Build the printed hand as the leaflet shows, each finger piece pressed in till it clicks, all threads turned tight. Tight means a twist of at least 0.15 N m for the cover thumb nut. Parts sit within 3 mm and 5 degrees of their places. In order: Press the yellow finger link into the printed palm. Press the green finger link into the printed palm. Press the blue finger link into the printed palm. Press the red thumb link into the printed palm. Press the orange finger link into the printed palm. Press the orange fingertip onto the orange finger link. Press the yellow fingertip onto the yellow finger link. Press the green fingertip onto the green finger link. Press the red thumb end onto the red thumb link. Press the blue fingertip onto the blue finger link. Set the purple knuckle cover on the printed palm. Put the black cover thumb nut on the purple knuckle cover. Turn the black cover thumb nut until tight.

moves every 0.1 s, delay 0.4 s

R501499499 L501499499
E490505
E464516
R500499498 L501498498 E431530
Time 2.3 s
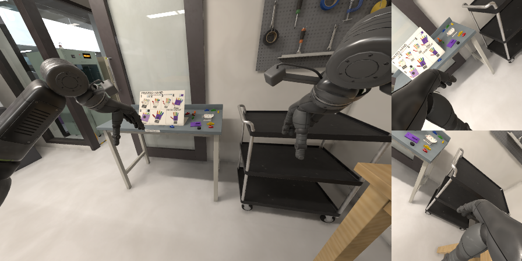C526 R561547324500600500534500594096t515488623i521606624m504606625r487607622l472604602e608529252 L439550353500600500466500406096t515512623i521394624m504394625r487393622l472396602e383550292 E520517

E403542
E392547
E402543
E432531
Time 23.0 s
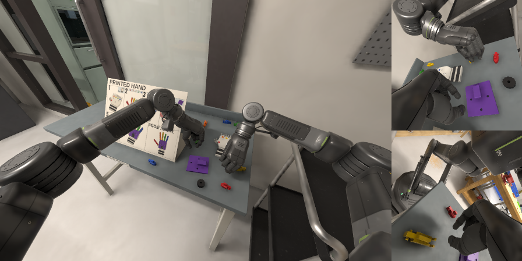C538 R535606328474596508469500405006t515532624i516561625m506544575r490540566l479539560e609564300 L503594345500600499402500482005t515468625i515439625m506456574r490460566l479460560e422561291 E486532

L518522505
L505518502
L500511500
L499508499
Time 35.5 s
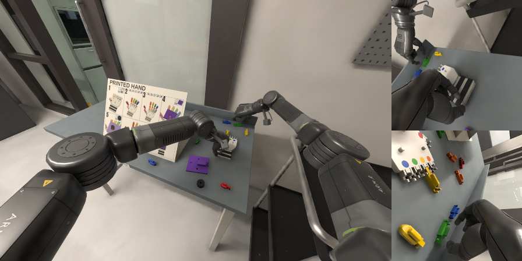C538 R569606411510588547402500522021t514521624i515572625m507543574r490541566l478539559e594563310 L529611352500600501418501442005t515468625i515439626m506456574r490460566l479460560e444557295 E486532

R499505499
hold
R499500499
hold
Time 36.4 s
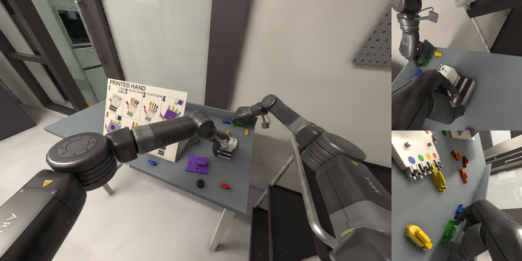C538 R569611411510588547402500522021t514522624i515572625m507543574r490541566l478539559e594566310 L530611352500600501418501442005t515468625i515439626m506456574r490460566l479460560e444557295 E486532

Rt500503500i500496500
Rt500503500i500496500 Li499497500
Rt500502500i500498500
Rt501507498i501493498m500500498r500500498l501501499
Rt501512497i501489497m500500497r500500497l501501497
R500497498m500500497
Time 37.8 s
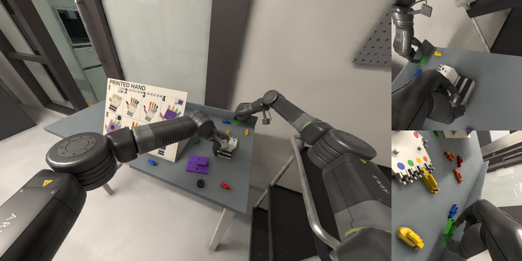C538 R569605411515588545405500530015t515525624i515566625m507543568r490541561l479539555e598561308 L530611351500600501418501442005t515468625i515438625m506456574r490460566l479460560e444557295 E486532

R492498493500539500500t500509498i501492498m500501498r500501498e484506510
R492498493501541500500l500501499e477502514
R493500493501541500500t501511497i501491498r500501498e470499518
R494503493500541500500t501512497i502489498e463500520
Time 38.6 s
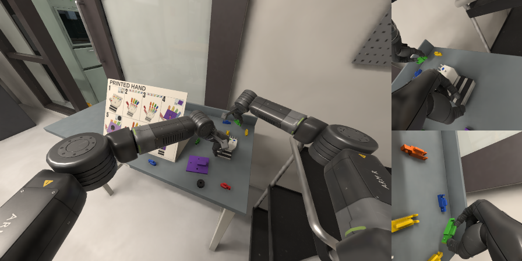C538 R564602404546588512476500597016t515525624i515566625m507545563r490542557l478542552e593558311 L530611352500600501418501442005t515468625i515438625m506456574r490460566l479460560e444557295 E486532

R500510499t500506499i500495499
R500505499t500505499i500497499m500500501r500500501l501500501
R499503499m500499502r500500502l501499502
Rm500499503
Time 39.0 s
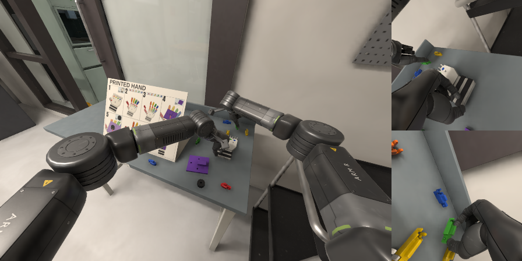C538 R563607402547588492517500599015t515526624i516566625m507545563r490543556l478542551e581560316 L530611351501600501418501442005t515468625i515438625m506456574r490460566l479460560e444557295 E486532

Rt500506499i501494499
hold
hold
Rt500503499i500497499
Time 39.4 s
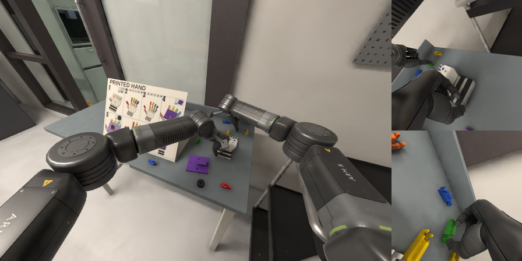C538 R563610402547588491519500598016t515525624i515567625m507545563r490542557l478541552e580561317 L530611351500600501418501442005t515468625i515438625m506456574r490460566l479460560e444557295 E486532

Rt500501500i500501500
Rt500499500i500502500
Rt500498500i500502500
Rt500497500i500503500
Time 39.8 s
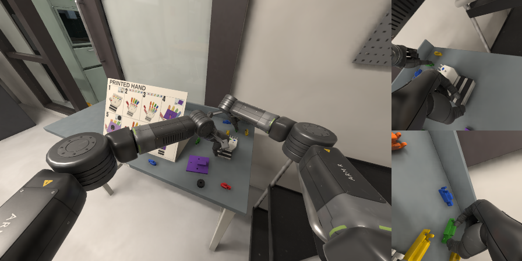C538 R563610402547588491519500598015t515525624i515566625m507544565r490543558l479541553e580561317 L530611351500600501418501442005t515468625i515438625m506456574r490460566l479460560e444557295 E486532

R499497499500499500500m500500502r500500502l500500502
R499489501500495501500i500502500m500499505l500499504 Li499498502
R498481504501489502500i500502500m499500506r500497504
R497482510500475504500m499500506r500498504l500500503
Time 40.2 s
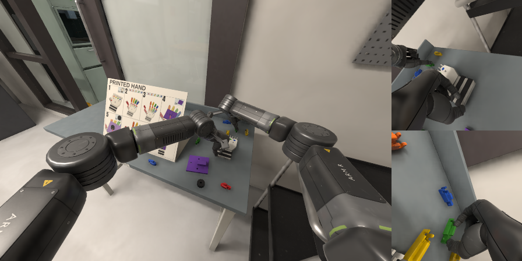C538 R563610402547588491519500598017t515524624i515568625m507544565r490543558l479541553e580561317 L530611351500600501418501442005t515468625i515438625m506456574r490460566l479460560e444557295 E486532

R497489515499462505500m500500502r500499504l500500502
R498495516499458506500m500500502r500501503l500500502 Li499497500
R498498515499460506500r500500502e515499493
R500499508498461505500m500500502r500500502e511499495 Li499496499
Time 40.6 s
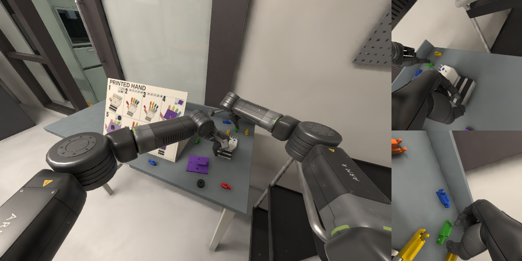C538 R563607403547588495511500599020t515522624i515571625m507543570r490542560l478540556e583560316 L530610351501600501418501442005t515468625i515439626m506456574r490460566l479460560e444557295 E486532

R502497498498462505500l501499501
R506498489497461504500
R507499483496460504500
R507500481495460503500
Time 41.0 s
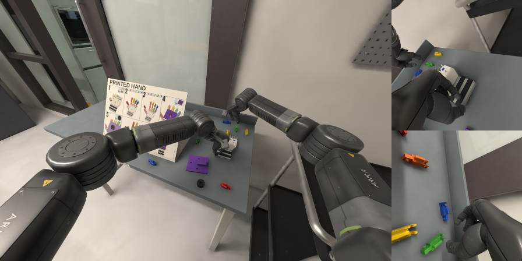C538 R561605411536592516456501590021t515522624i515572625m506543573r490541565l478540558e591560312 L530610352500600501418501442005t515468625i515439626m506456574r490460566l479460560e444557295 E486532

R505504482496467503500
R502506485497476502500
R501505491498488501500
R500501496499496500500
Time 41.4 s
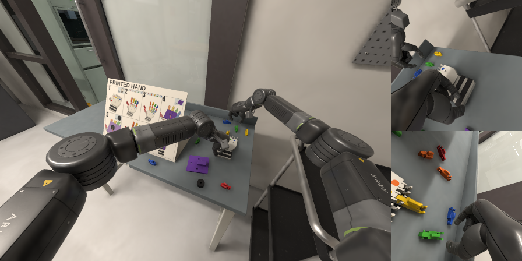C538 R563604408518594528415501552021t515522624i515572625m506543574r490541566l479539559e595562310 L530611352500600501418501442005t515468625i515438625m506456574r490460566l479460560e444557295 E486532

hold
hold
hold
hold
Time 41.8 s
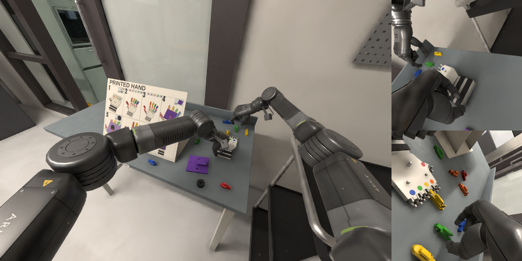C538 R564606403505596528402499519021t515522624i515572625m506543574r490541566l479539559e591563312 L530611351500600501418501442005t515468625i515438625m506456574r490460566l479460560e444557295 E486532

R497501498t500505500i500495500
R496503498499501500500i500490500
R498506498t500505500i500490500
R499507498t500504500i500495500 Li499497502
R499506498t500504500i500498500
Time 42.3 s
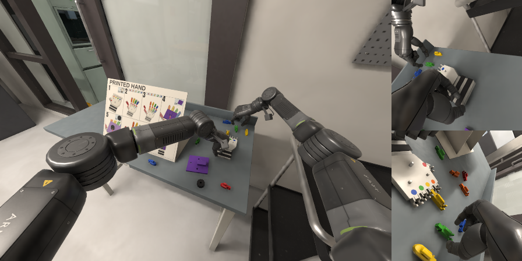C538 R564606402505596527402500519021t515522624i515572625m506543574r490541566l479539559e591563312 L530611351500600501418501442005t515468625i515438625m506456574r490460566l479460560e444557295 E486532

R499505499t500504500i500499500
Rt501509497i502490497m500500499r500500499l500500499
Rt500502500i500499500m500501500r499500500l500500501 Li500497500
Rt500507498i501494498m500500499r500500499l500500499
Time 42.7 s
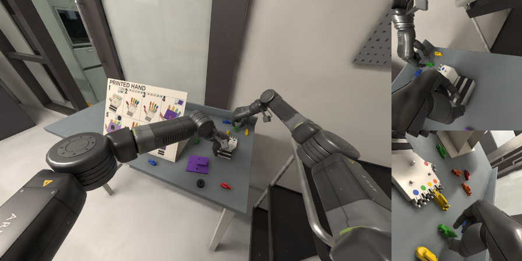C538 R563609402505596526402500519010t515528624i515563625m506543574r490541566l479539559e591565312 L530611351500600501418501442005t515468625i515439626m506456574r490460566l479460560e444557295 E486532

Rt501515495i502487495m500500497r500500497l500500498
Rt499498501i499504501m500500501r500500501l500500501
Rt500494502l500500501
R500498498t500493502i499508502m500500502r500500502
